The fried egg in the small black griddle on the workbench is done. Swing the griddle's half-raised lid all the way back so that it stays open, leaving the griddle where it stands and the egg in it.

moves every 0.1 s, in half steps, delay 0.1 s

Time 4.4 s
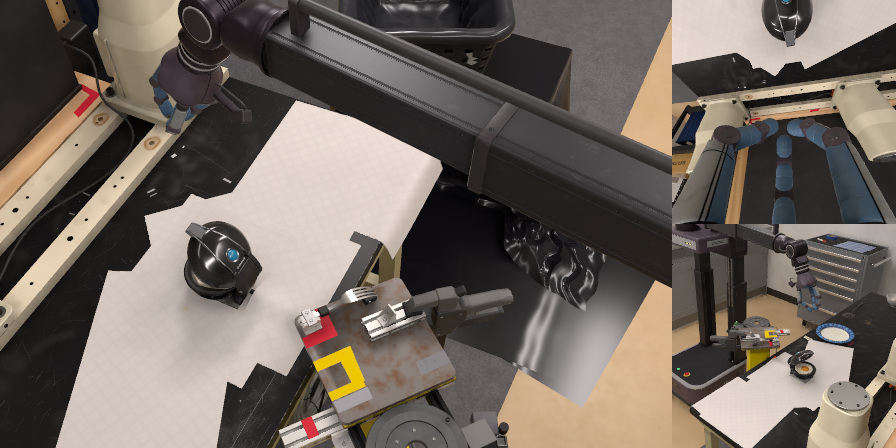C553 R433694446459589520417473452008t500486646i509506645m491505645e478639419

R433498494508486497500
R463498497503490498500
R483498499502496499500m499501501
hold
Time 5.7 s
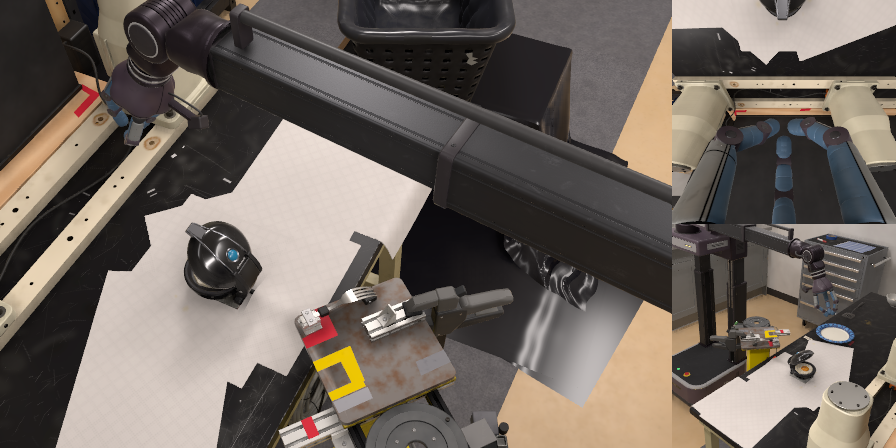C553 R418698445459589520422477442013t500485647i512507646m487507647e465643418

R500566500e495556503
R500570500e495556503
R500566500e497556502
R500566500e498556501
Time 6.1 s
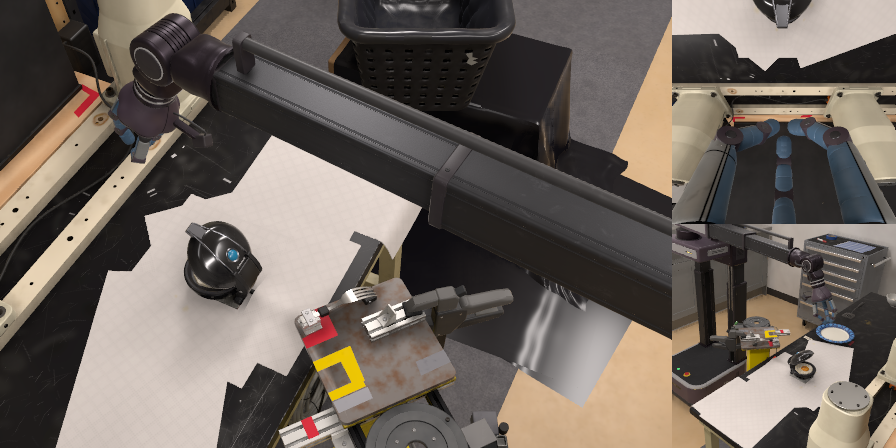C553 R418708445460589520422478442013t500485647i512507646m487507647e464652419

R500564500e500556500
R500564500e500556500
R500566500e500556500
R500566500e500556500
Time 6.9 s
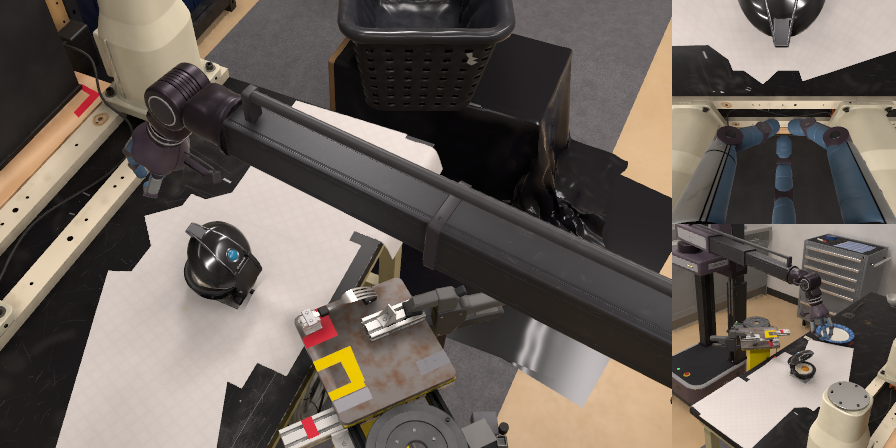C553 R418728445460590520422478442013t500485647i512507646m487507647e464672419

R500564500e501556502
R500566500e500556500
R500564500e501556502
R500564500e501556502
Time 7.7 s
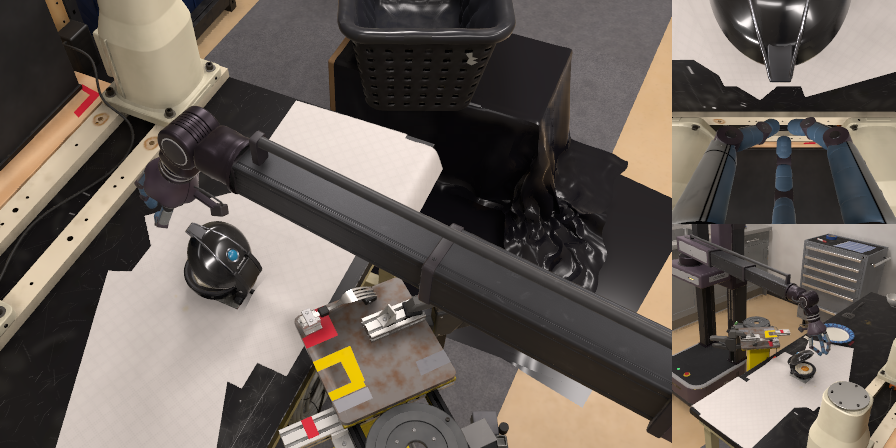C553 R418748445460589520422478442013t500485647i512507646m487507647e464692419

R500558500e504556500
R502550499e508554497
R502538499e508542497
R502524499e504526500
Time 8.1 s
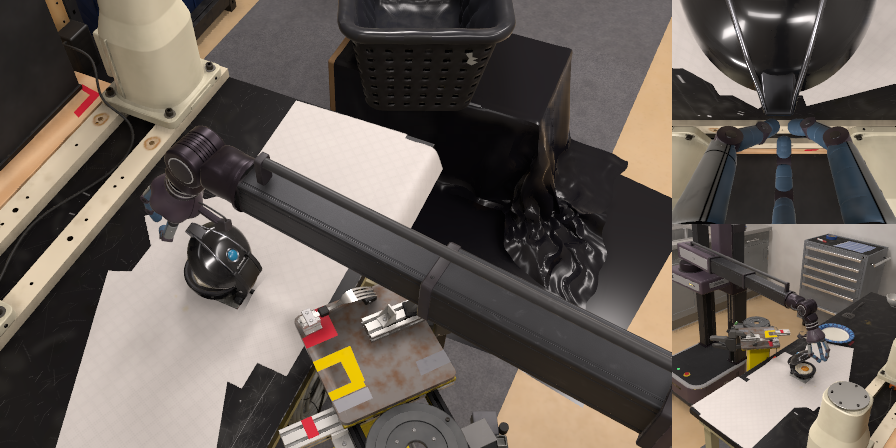C553 R418758445459589520422477442013t500485647i512507646m487507647e464702419

hold
hold
hold
R507498500
R515498498501500502500
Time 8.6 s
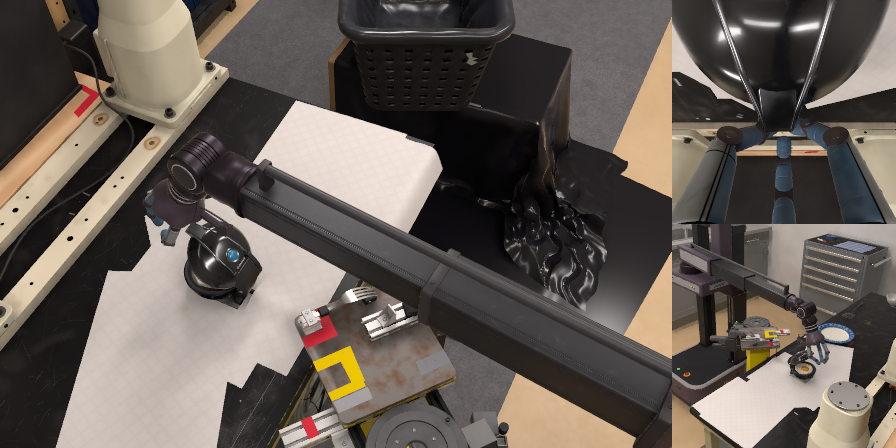C553 R419760445459589520422477442013t500485647i512507646m487507647e465705418

R528496492502500503500
R537494487503500505500
R540492485504500507500
R535490485503500508500
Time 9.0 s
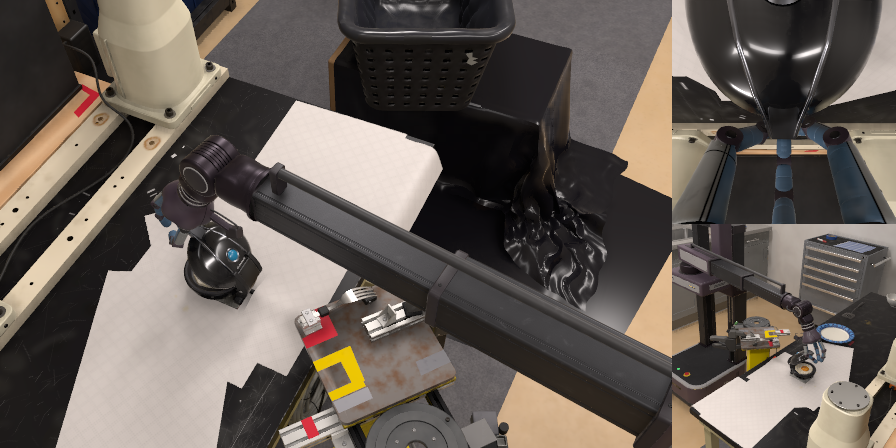C553 R423759443457588521422476442013t500485647i512507646m487507647e469705417

R529488487505500511500
R525484487507500515500
R525478487509500518500
R529472487511500521500
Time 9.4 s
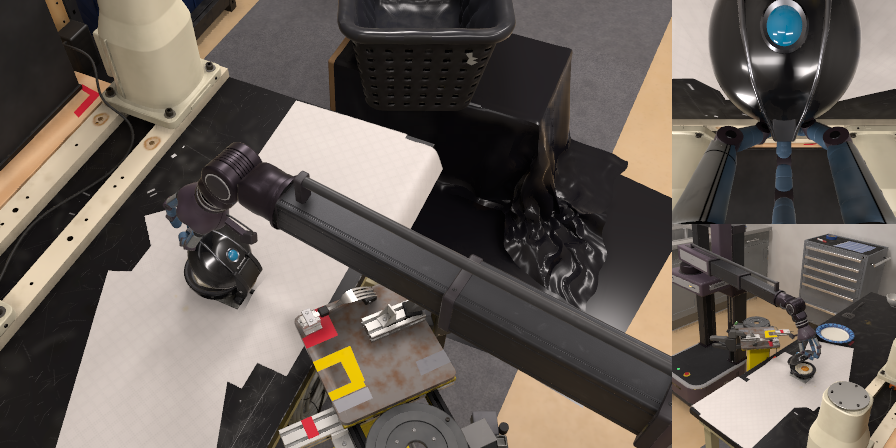C553 R428757441451584524424473441013t500485647i512507646m487507647e478705413

R534466483512500523500
R541462479513500525500
R548460475513500525500
R554460474512500523500
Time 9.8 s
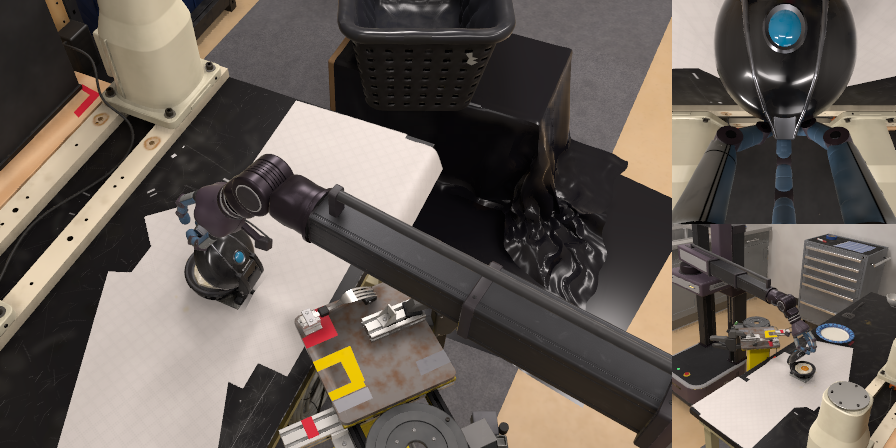C553 R433751438440574529428466439014t500485647i513508646m487507647e489705407

R559462470511500521500
R563466468509500518500i500499501
R564472467507500515500
R564478467505500511500t500501499
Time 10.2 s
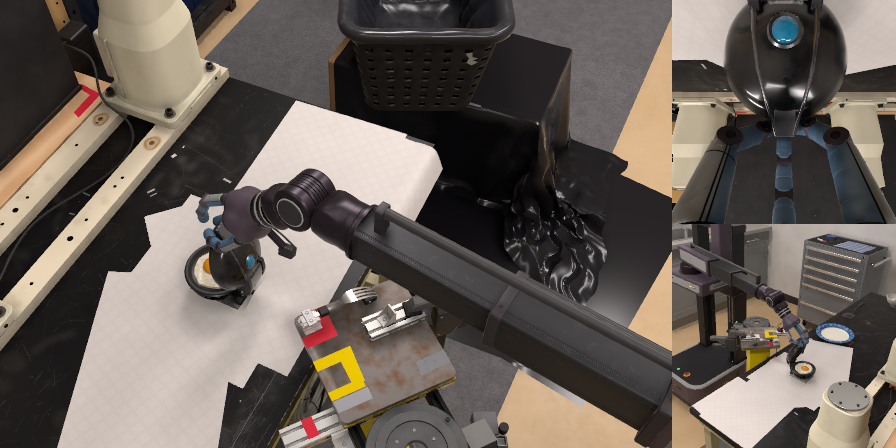C553 R443745434431564534433462436014t500485647i513508647m487507647e504705399

R564486467504500507500i499499499
R564492467
R558498469i498499499
R551502473t500502500i498499499
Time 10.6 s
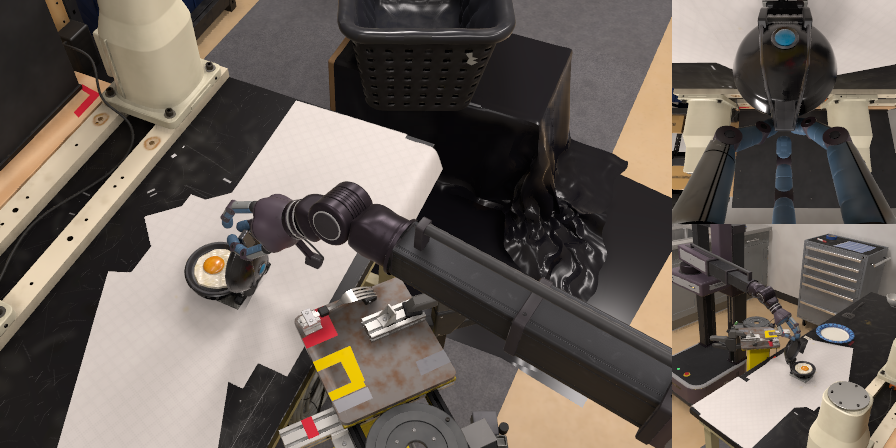C553 R454742428429561535434461436014t500485646i513508647m487507647e517705393

R541506479499500498500
R533506484498500497500i499499499
R523506488t500502499
R515504493i499498499
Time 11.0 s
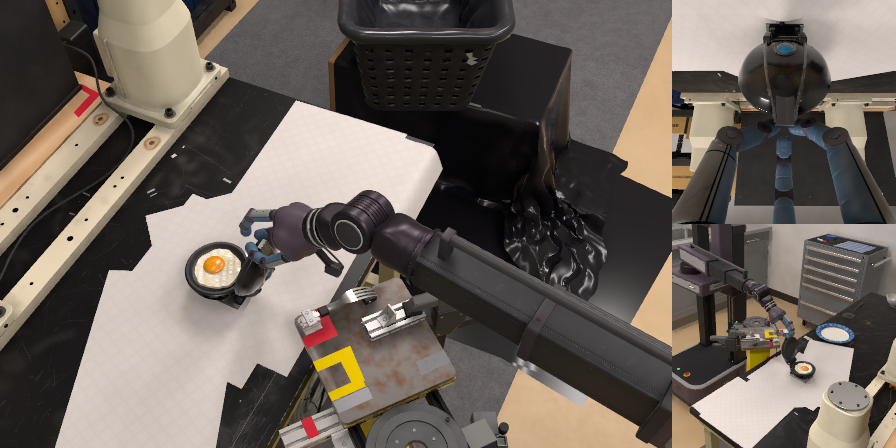C553 R461743425429561535434461436013t500486647i512508647m487507647e524705389

R503500498t500501499
R497496502501500502500t500498500i501500499m498501500
R489490505503500505500t500491500i507503499m493504500
R485486507503500508500t500484499i514507499m488507500
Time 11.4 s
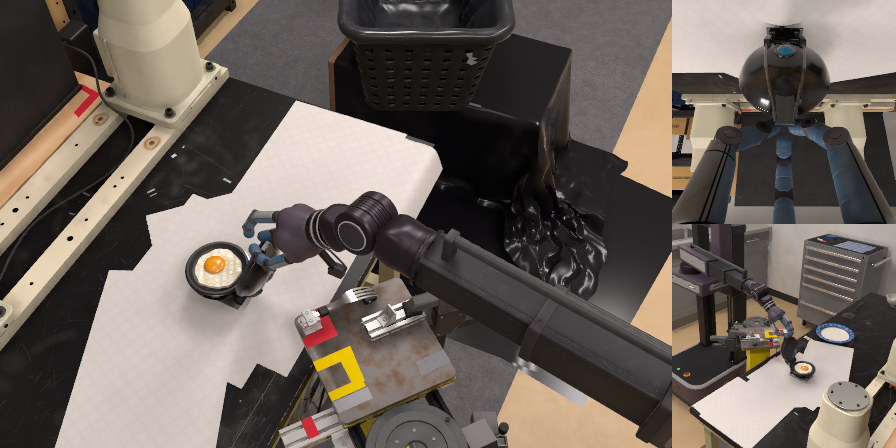C553 R462743424429561535434461436015t500485646i513508646m487508647e525705388

R488488507t500482500i520510499m485509500
Rt500483500i518510500m484509500
Rt500484501i515509501m484509500
Rt500484500i514509501m484509500
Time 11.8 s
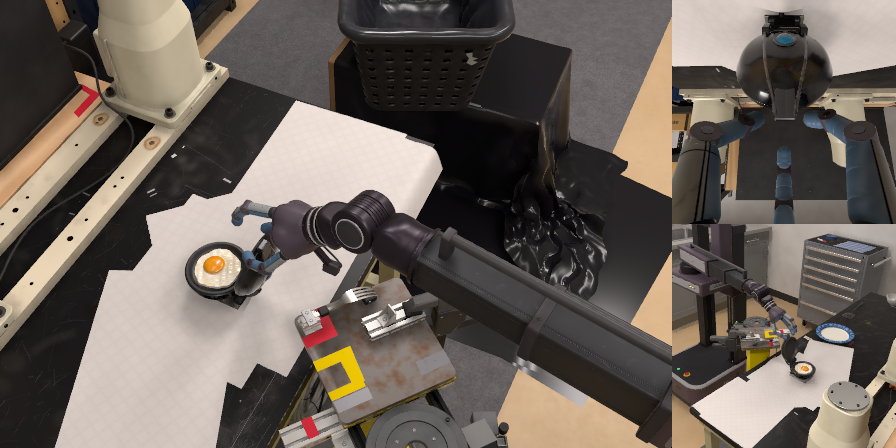C553 R460742425427559536435459435056t500463646i532518646m470517647e525705389

Rt500483500i514509501m484509500
Rt500482500i515509500m483510500
Rt500482500i516509500m483510500
R500498500t500484500i516509500m484509500
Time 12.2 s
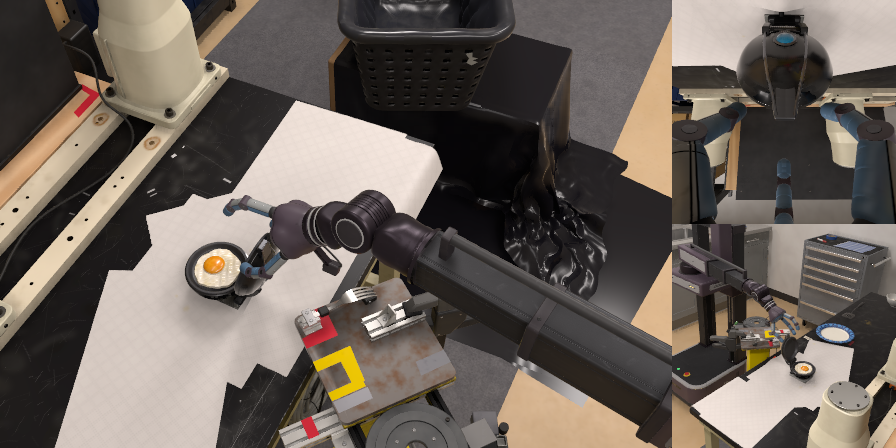C553 R460741425427559536435459435099t500442647i549528647m450529647e525705389

R500488500t500482500i516509500m484509500e499488498
R500474500t500485500i514508500m486508500e499474498
R500458500m492505499e501460497
R500442500t500496499m497502499e502450496
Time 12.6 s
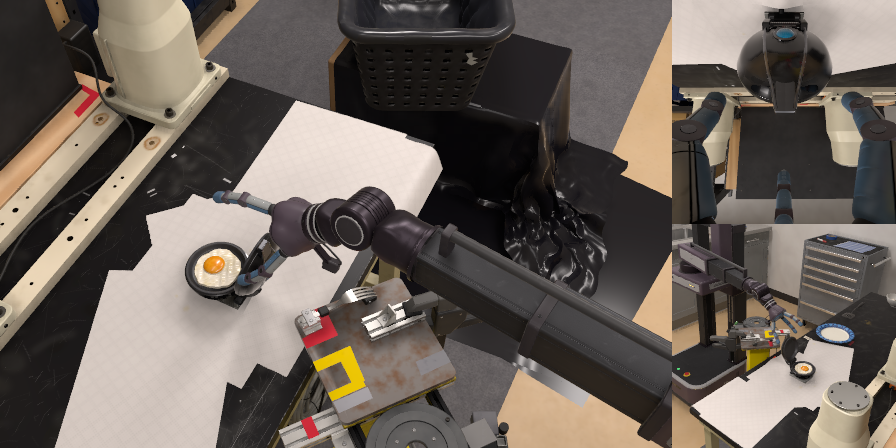C553 R460739425427559536435459436142t500420647i570540647m430540647e524704389

R500430500t500499500e506446494
R502432499e504444495
R502434499e502444496
R500436500e501444497
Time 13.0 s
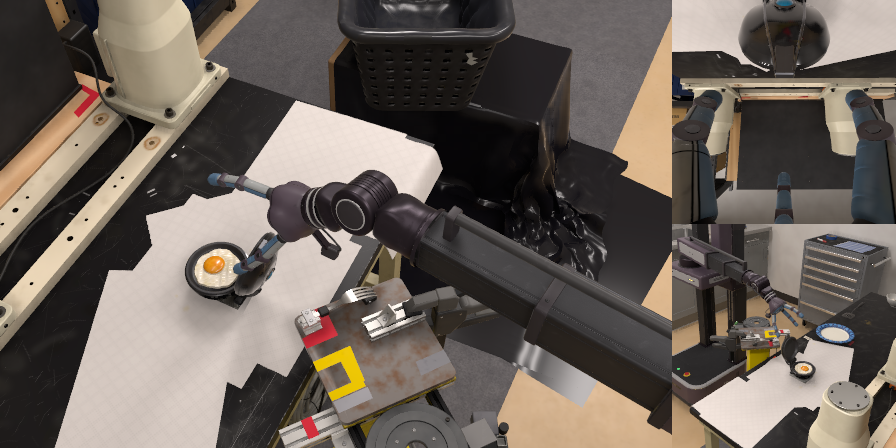C553 R460729425427558536436459435142t500418647i571541647m429541646e525694388

R500436500e501444497
R500436500e501444497
R500436500e501444497
R500442500e497444499
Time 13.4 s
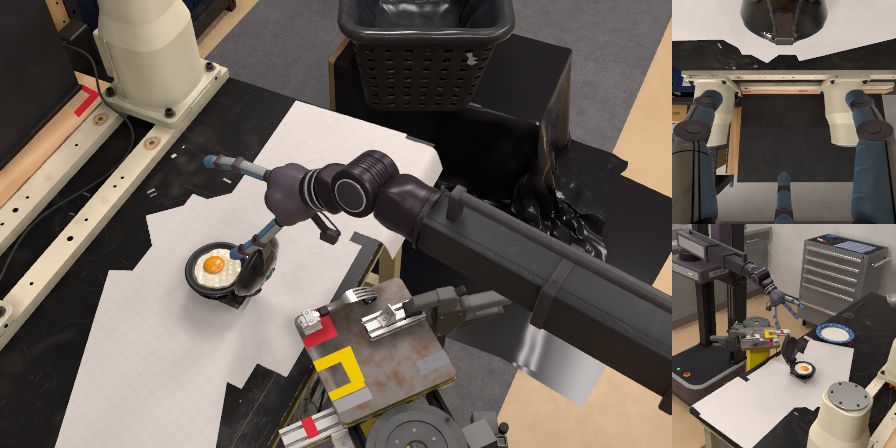C553 R460719425426557536436459435142t500418647i571541647m429541646e525684388

R500454500e496448500
R500472500e496466500
hold
hold
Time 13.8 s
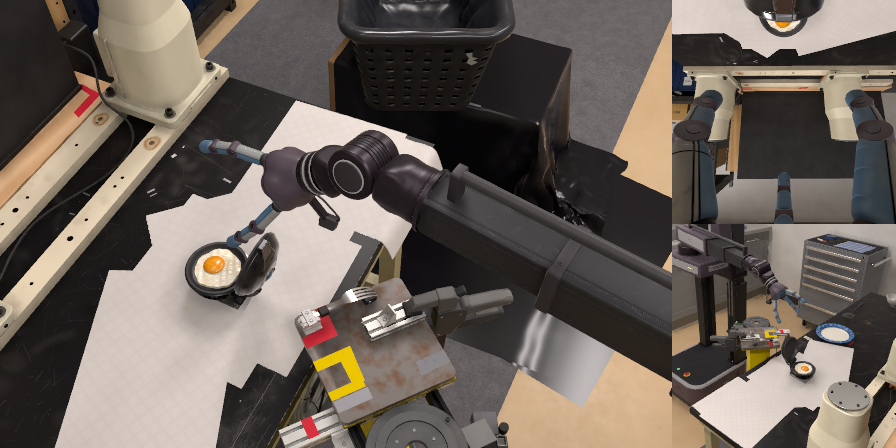C553 R460711425427559536435459436142t500418647i571541647m429541646e524675389

hold
hold
hold
hold
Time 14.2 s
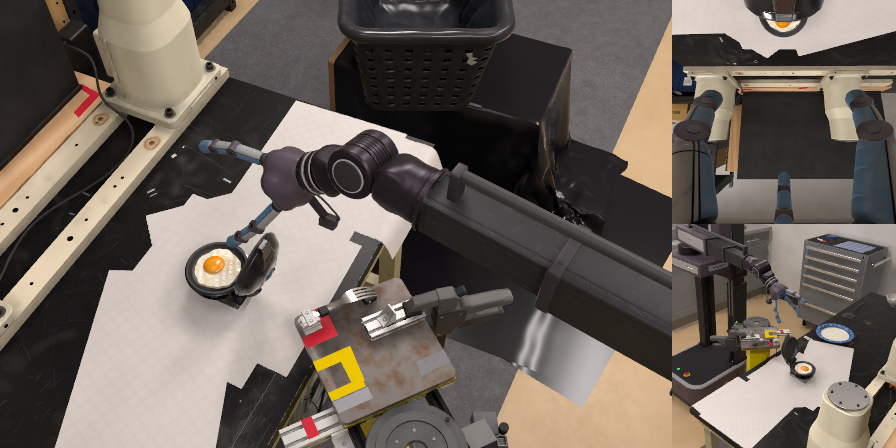C553 R460711425427559536435459436142t500418647i571541647m429541646e524675389

hold
hold
hold
hold
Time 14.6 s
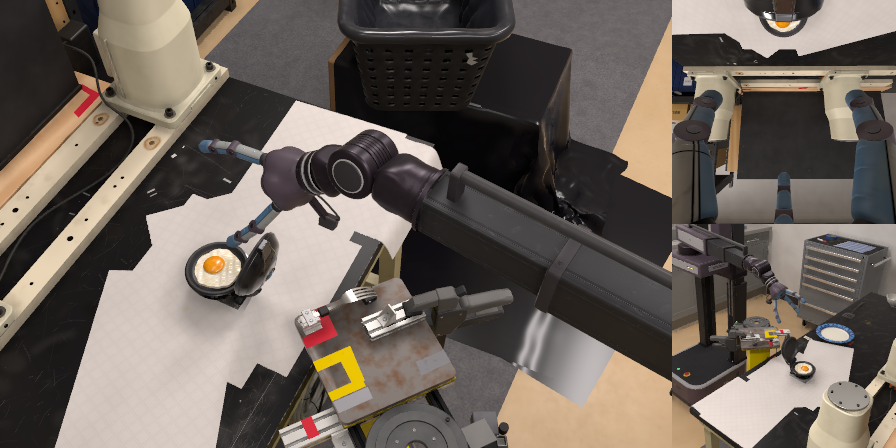C553 R460711425427559536435459436142t500418647i571541647m429541646e524675389

done
